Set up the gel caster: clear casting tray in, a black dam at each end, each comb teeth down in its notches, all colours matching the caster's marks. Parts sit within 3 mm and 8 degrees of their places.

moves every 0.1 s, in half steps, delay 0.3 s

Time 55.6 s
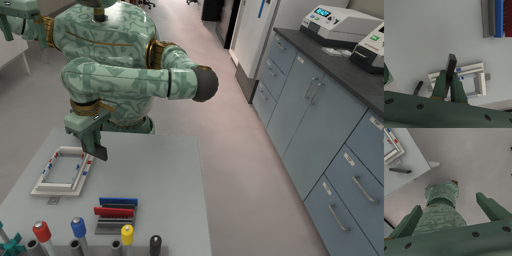C537 R379574434499600501403499522110e313546445 L443618371501600500468500405011e515569390

L460510519500474500500
L479514510500486500500
L492514503
hold
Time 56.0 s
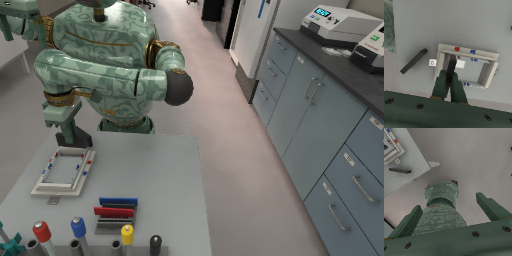C537 R378575434499600501403499522110e313546445 L427619378501600500504500400011e499571385

L502502500
hold
L500498502
hold
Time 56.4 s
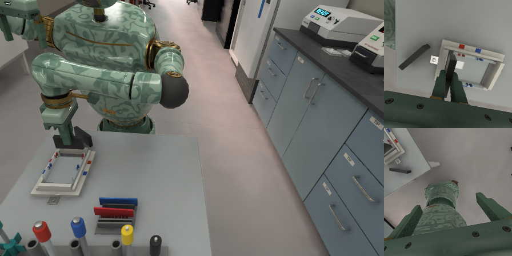C537 R379575434499600501403499522110e313546445 L425621379501600500508500400011e496573384

L500502502
L502504502
L502506502
L502506502
L502508502
L500510502
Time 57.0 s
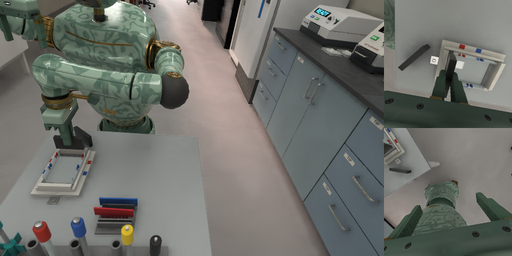C537 R378575434499600501403499522110e313546445 L425622379501600500508500400011e496573384

L500510502
L500510502
L500508502
L500508502
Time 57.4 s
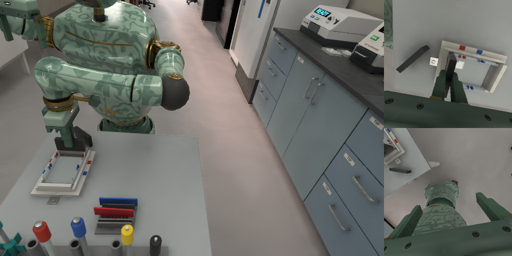C537 R379575434499600501403499522110e313546445 L425624379501600500508500400011e497574384

L500510502
L500510502
L500510502
L500510502500500502500
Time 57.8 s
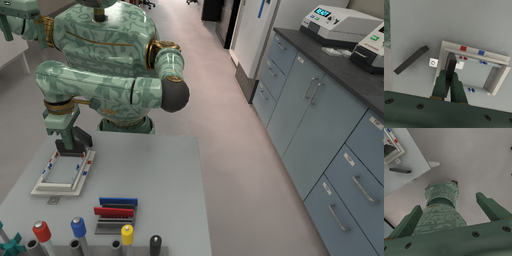C537 R379575434499600501403499522110e313546445 L425626379501600500508500400011e497576384

L500510502
L500510502
L500512502
L500514502500500500500
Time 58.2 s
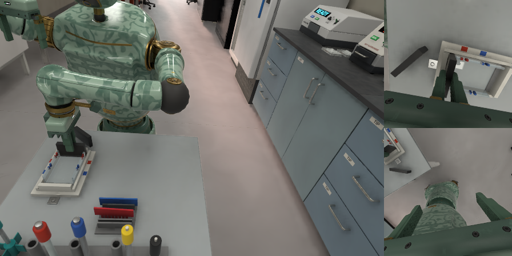C537 R379574434499600501403499522110e313546445 L425629379501600500508500400011e497577384

L500518502
L500524502
L500528502e502526500
L500532502
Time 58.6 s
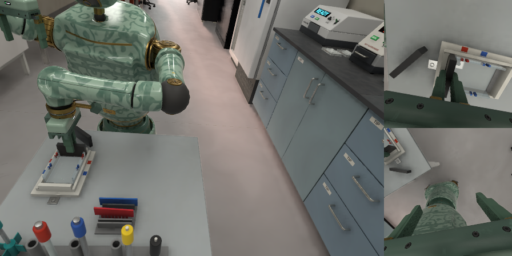C537 R379574434499600501403499522110e313546445 L425629379501600499508499400011e497578384

hold
hold
L500500500
hold
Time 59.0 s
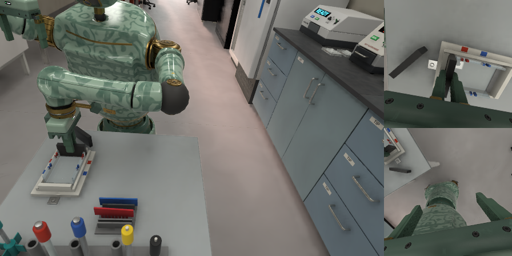C537 R379574434499600501403499522110e313546445 L425629379501600499508499400011e497578384

R500498500
L500500502498500500500
hold
hold
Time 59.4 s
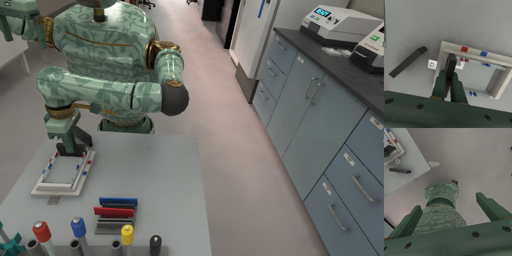C537 R378575433499600501403499522110e313546445 L425629379501600500508500400011e497578384

L500502502500500502513
hold
hold
hold
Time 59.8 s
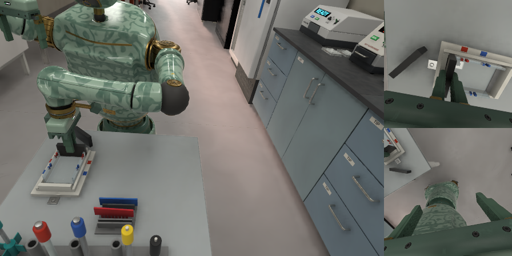C537 R378575434499600501403499522110e313546445 L425629379501600499508499400017e497578384

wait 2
L500492500
L500484500
L500468502
L500456504500502500500
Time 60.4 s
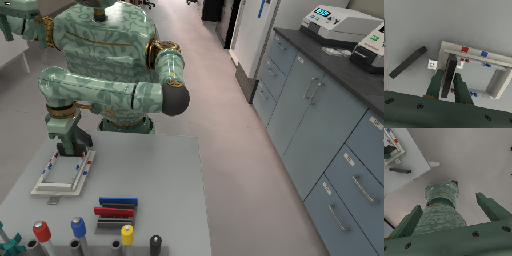C537 R378575434499600501403499522110e313546445 L425630379500600499508499400024e497579384

L501454508500508500500
L500462518500516500507
L500478534500532500500
L499490548502544500505
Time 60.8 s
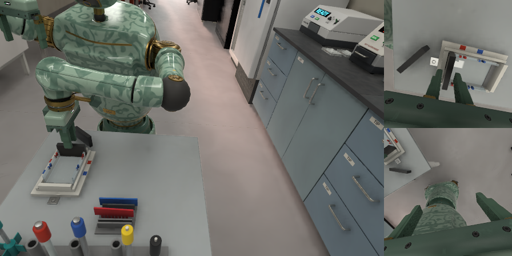C537 R378575434499600501403499522110e313546445 L425622379500600499506499400024e497575384

L499498561502556500500
L498502567500560500500
L499512561500554500500
L500520550502544500500
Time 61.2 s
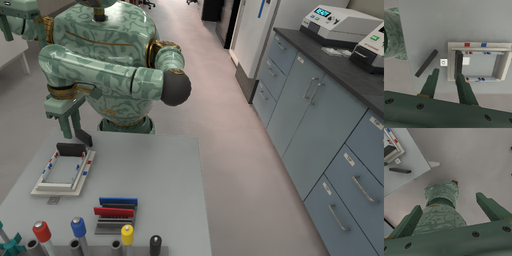C537 R378575434499600501403499522110e313546445 L425618387500600500481500402036e497571385

L500522534502530500500
L500518520502518502500
hold
hold
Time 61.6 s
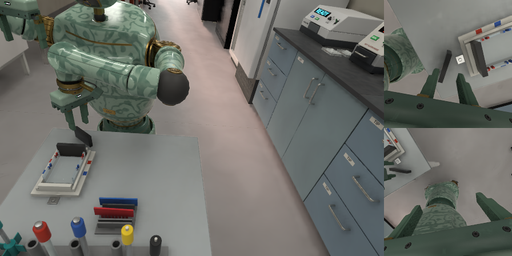C537 R378575434499600501403499522110e313546445 L425621398500600500447500415036e496571385

hold
L500506500
L502516500500500498500
L504526500498498498500
L502532498
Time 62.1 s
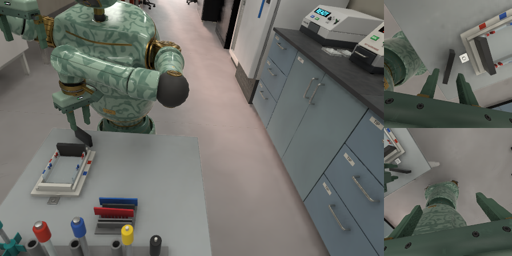C537 R378575434499600501403499522110e313546445 L425623400499600501443500418036e496572384

L502532500
L500526502
L500518502
L500512502
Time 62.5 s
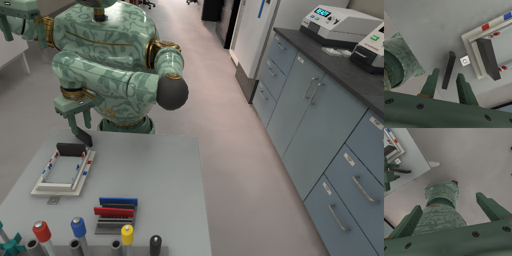C537 R378575434499600501403499522110e313546445 L425628399500600500444500417036e496575384

hold
L500500500
L500498500500500500472
hold
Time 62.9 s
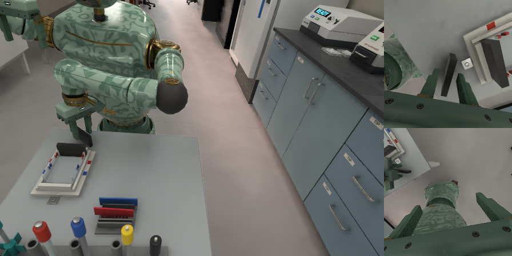C537 R378575434499600501403499522110e313546445 L425633400500600500444500417036e496577384

hold
hold
hold
hold
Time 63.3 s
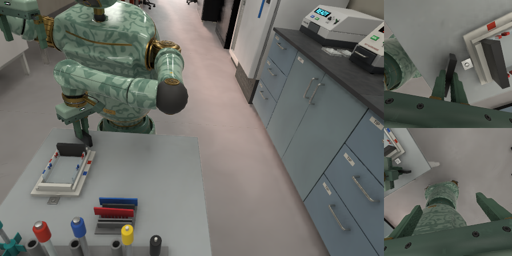C537 R378575434499600501403499522110e313546445 L425633399500600500444500417011e496578384

L500494502
L500484502
L500464500e500486502
L500448498
L501434488500496500500
L501428476500490500500
